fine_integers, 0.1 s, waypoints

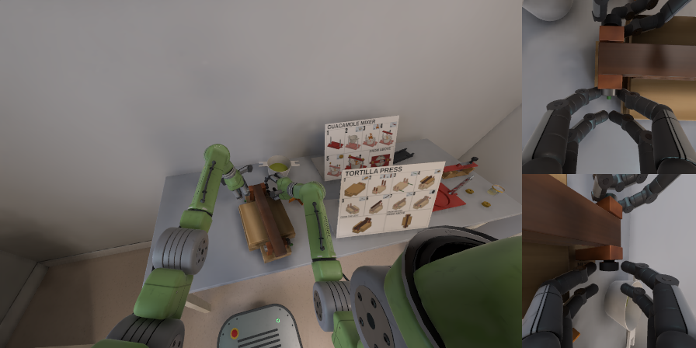R 601 -174 94, 72 38 -59, 61 6 79, 33, tips 18 -25 147, 18 25 146, -18 25 146, -18 -24 147. L 591 -44 92, 3 -31 -95, -100 -9 0, 19, tips 18 17 146, 18 -18 147, -18 -8 143, -18 7 143. Base. Camera 111 -18 730, 66 -15 -74, -22 -98 0
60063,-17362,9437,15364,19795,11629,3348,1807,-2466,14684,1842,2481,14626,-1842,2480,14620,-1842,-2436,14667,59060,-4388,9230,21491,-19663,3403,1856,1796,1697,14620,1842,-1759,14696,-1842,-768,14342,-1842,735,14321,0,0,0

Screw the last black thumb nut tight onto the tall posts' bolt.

60046,-17276,9458,15450,19822,11662,3133,1807,-2117,14684,1842,2284,14623,-1842,2300,14626,-1842,-2136,14668,59034,-4446,9321,21467,-19670,3447,243,1804,919,14332,1842,-474,14223,-1842,-705,14326,-1842,575,14211,0,1,-3
